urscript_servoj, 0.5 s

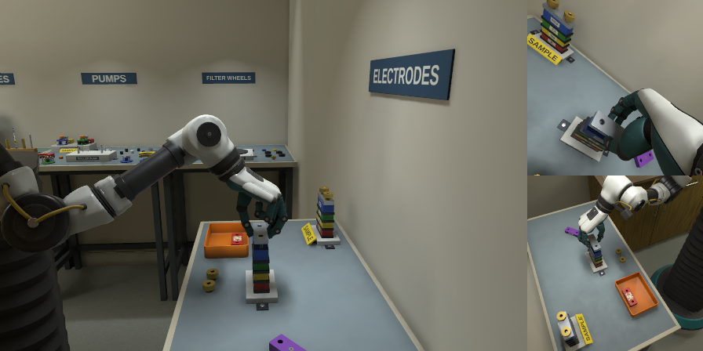R joints 22 22 96 7 -84 24, 530 -395 134, 0 0 -100, 91 -42 0, 23, tips 15 26 124, 24 65 125, 6 64 125, -10 43 56, -22 42 51. Torso joints 441. Base. Camera 196 -998 432, 48 84 -26, 87 -49 0
servoj([0.3832, 0.3784, 1.6831, 0.1139, -1.4727, 0.4261])
rq_move(194)
set_thumb([0.015, 0.026, 0.124])
set_index([0.024, 0.065, 0.125])
set_middle([0.006, 0.064, 0.125])
set_ring([-0.010, 0.043, 0.056])
set_little([-0.022, 0.042, 0.051])
set_torso([0.441])
set_base([0.000, 0.000, 0.0000])

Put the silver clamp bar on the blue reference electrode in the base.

servoj([0.3667, 0.3720, 1.6631, 0.1068, -1.4384, 0.4276])
rq_move(232)
set_thumb([0.016, 0.041, 0.120])
set_index([0.022, 0.057, 0.123])
set_middle([0.006, 0.057, 0.122])
set_ring([-0.011, 0.042, 0.056])
set_little([-0.021, 0.041, 0.052])
set_base([0.000, 0.000, -0.0001])
